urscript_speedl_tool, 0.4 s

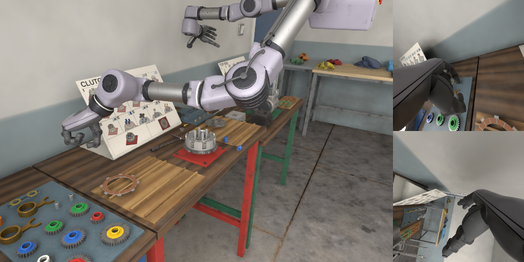R 106 154 1570, 86 45 25, -20 -16 97, 96, tips 15 -12 123, 26 105 124, 5 106 125, -16 106 122, -40 102 103. L -316 356 679, -10 100 0, 99 10 4, 12, tips 15 -27 109, 23 -65 109, 5 -43 74, -11 -40 66, -27 -38 59. Base. Camera 492, 1 40 92, 100 -2 0

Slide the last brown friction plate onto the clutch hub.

speedl(in_tool([0.000, 0.000, 0.000, 0.00, 0.00, 0.00]), a=5) # right
rq_move(0) # right
set_thumb([0.000, 0.000, 0.000]) # right
set_index([0.000, 0.000, 0.000]) # right
set_middle([0.000, 0.000, 0.000]) # right
set_ring([0.000, 0.000, 0.000]) # right
set_little([0.000, 0.000, 0.000]) # right
speedl(in_tool([0.011, 0.063, 0.076, -0.12, 0.01, 0.16]), a=5) # left
rq_move(223) # left
set_thumb([0.000, 0.000, 0.000]) # left
set_index([0.000, 0.000, 0.000]) # left
set_middle([0.000, 0.000, 0.000]) # left
set_ring([0.000, 0.000, 0.000]) # left
set_little([0.000, 0.000, 0.000]) # left
set_base([0.000, 0.001, 0.000])
